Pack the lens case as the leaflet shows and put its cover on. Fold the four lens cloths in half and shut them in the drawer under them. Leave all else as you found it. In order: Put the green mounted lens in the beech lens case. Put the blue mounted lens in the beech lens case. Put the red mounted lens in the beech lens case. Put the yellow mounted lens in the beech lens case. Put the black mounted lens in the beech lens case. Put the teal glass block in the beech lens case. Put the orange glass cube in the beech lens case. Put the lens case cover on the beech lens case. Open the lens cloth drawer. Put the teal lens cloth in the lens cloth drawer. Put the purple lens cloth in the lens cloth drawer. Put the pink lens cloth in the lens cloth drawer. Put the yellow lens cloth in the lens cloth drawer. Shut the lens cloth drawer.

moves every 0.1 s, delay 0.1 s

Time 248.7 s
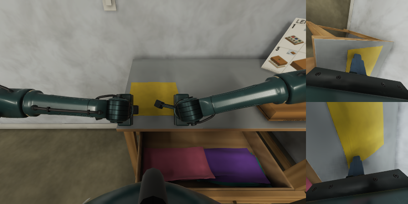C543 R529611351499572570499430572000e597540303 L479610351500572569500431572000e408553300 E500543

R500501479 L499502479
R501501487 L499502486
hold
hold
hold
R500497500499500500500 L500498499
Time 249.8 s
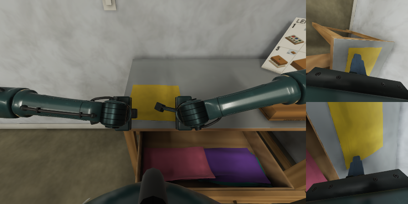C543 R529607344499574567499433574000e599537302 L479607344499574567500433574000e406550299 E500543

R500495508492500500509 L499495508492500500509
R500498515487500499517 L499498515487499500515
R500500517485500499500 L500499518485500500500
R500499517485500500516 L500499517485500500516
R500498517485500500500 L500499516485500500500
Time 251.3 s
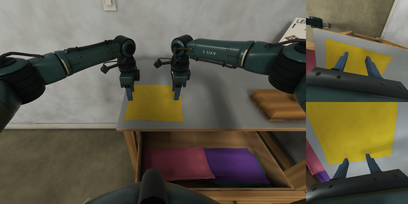C544 R529602366500600500499500600052e577537309 L479602366500600500500500600052e430545309 E500543

hold
hold
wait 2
L500500501
hold
hold
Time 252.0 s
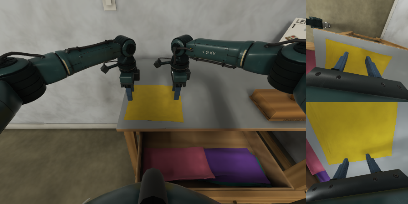C543 R529602367500600500499500600052e577537310 L479602366500600501499499600052e430545309 E500543

hold
R501506501 L500505502
R502512502 L501511504
R502514502 L502513505
R502513502 L502513505499500500500
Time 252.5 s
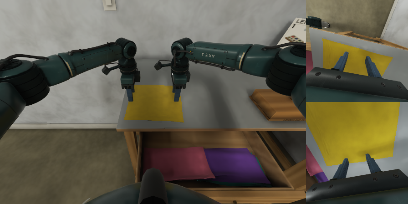C543 R529605367500600500499500600052e577538310 L479605368500600501499499600052e431546309 E500543

R502512502 L502512504
R502512502 L502512504
R501507501 L501507503
R501502500 L501502501
hold
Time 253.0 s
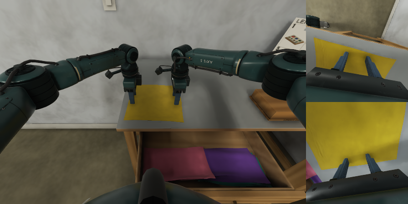C543 R530610368500600500499500600052e576542310 L480610370500600500499500600052e435550310 E500543

R500500500
hold
hold
hold
R499500500
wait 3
R500501500 L500501500
R500503500499500500500 L500503500
R500504500 L500504500
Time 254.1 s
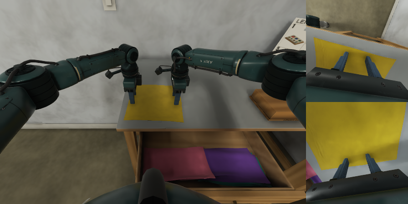C543 R530611368500600500499500600052e576542310 L480610370500600500499500600052e435550310 E500543

R500503500 L500503500
R500503500 L500503500
R500503500 L500503500
hold
L500503500500499500500
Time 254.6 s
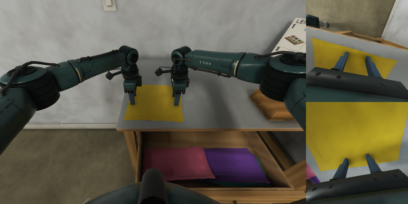C543 R530612368500600500499500600052e576543310 L480612370500600500499500600052e435550310 E500543

hold
hold
R500502500500500500494 L500502500500500500494
hold
hold
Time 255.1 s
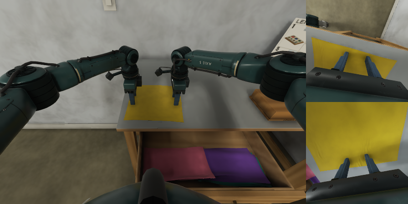C543 R530612368500600500499500600046e576543310 L480612370500600501499499600047e435550310 E500543

hold
R500502500499500500493 L500502500499500500493
hold
hold
hold
R500502499500500500494 L500502499500501500495
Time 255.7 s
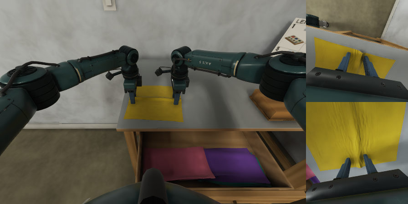C543 R530612369500600500499500600040e575543310 L480612370500600500498500600039e435550310 E500543

hold
hold
hold
R500502500499500500495 L500502500499500500494
hold
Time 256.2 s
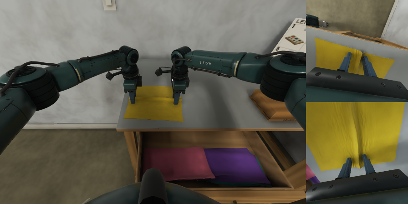C543 R530612368500600500499500600030e576543310 L480612370500600500499500600030e435550310 E500543

hold
hold
R500502499500500500493 L500502500500500500494
hold
hold
R500502500
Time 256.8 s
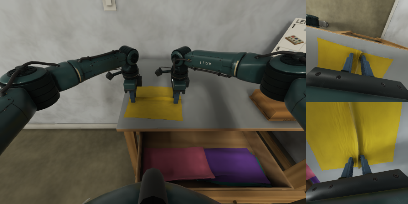C543 R530612368500600500499500600022e576543310 L480612370500600500499500600023e435550310 E500543

R500502500499500500495 L500502499500500500494
hold
hold
hold
R500502499500500500493 L499502500499500500493
hold
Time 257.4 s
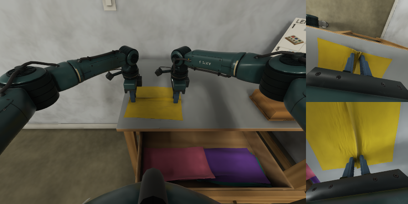C543 R530612368500600500499500600018e575543310 L480612370500600501499499600018e435550310 E500543

hold
hold
R500502500499500500497 L500502499500500500497
R500502500499500500504 L500502499500500500497
L499502499499500500497
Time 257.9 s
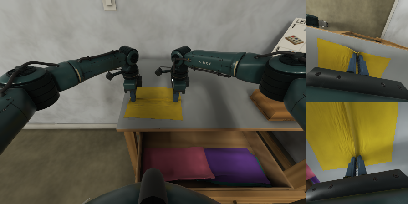C543 R530612369500600500499500600006e575543310 L480612370500600501499499600007e435550310 E500543

hold
L499502500500500500505
R500502499500500500490 L499502500500500500495
hold
hold
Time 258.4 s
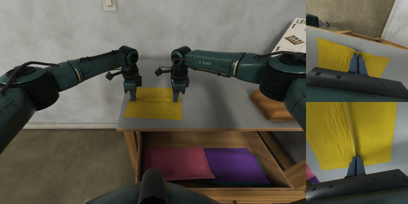C543 R530612369500600500499500600002e575543310 L480612370500600501499499600002e435550310 E500543

hold
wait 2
R501499499 L499499500e499495500
R501496499 L499496500
R500493500 L500494500
R500492500 L500493500
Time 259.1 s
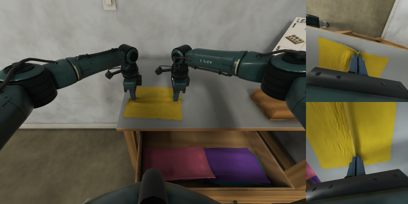C544 R530610368500600500499500600002e576542310 L480610370500600500499500600002e435548310 E500543

R500493500 L500493500
R501492500 L499492500
R501487500 L499487500
R500482500 L500482500
R500480500e500487499 L500480500
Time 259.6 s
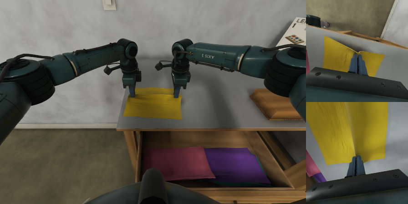C544 R530604368500600500499500600002e576540310 L480604370500600500499500600002e434546310 E500543

R501479501e500487499 L500480500
R501480500e500488499 L500480500
R500480500 L500480500
R500480500 L499480500
R500480500 L500480500
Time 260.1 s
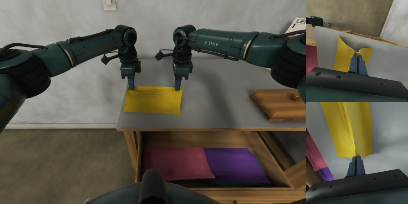C543 R530593368500600500499500600002e577533309 L480593370500600500499500600002e434541310 E500543

R500480500 L500481500
R501481500 L500481499
R502484497 L501484496
R503488493 L502487492
R503489491 L502488490
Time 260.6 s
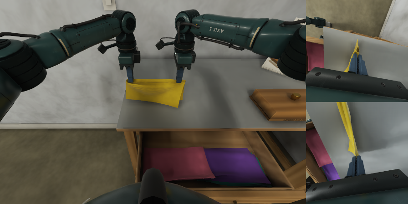C543 R530583367500600500499500600002e577528308 L480583368500600500499500600002e434536309 E500543

R503489491 L502489489
R503489492 L502490489
R503488492 L503489489
R503489491 L503489490e496490498
R503490492 L502490490e497491499
